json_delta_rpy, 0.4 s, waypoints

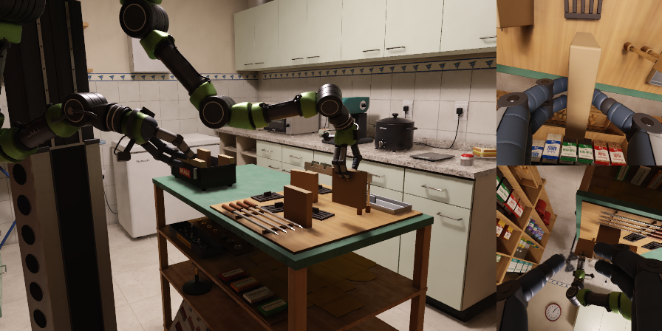R 439 -82 289, 53 59 -60, -84 41 -34, 34, tips 0 -26 146, 12 25 147, -12 25 147. L 710 382 175, 10 -4 -99, 41 91 0, 19, tips 0 18 144, 12 -18 146, -12 -18 146. Base. Camera 962 -774 440, -45 87 -20, 89 46 -2

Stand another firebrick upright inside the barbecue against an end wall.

{"right": {"position": {"x": -0.1, "y": -0.4, "z": -0.1}, "rotation": {"roll": 0.0, "pitch": -0.1, "yaw": 0.0}, "thumb": {"thumb_x": 0.0, "thumb_y": -0.1, "thumb_z": 0.0}, "index": {"index_x": 0.0, "index_y": 0.1, "index_z": -0.1}, "middle": {"middle_x": 0.0, "middle_y": -0.1, "middle_z": 0.3}}, "left": {"position": {"x": -15.6, "y": 10.2, "z": 101.1}, "rotation": {"roll": -0.1, "pitch": 0.0, "yaw": 2.5}, "grip": 0.03, "thumb": {"thumb_x": 0.0, "thumb_y": -21.9, "thumb_z": -10.0}, "index": {"index_x": 0.0, "index_y": 17.0, "index_z": -7.0}, "middle": {"middle_x": 0.0, "middle_y": 17.0, "middle_z": -7.0}}}
